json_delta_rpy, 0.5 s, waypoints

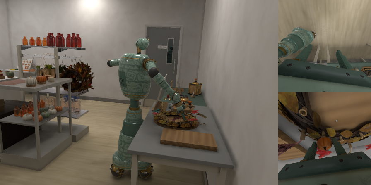R 147 -669 88, 37 -31 -88, 66 75 0, 52. L 195 500 324, 0 0 -100, 83 55 0, 80. Base. Camera -1072 -1949 683, 49 85 -22, 87 -49 4

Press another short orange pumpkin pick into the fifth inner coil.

{"right": {"position": {"x": -6.4, "y": 16.7, "z": 38.2}, "rotation": {"roll": 0.2, "pitch": 0.2, "yaw": 1.0}}, "left": {"position": {"x": 0.1, "y": -0.2, "z": 0.1}}}
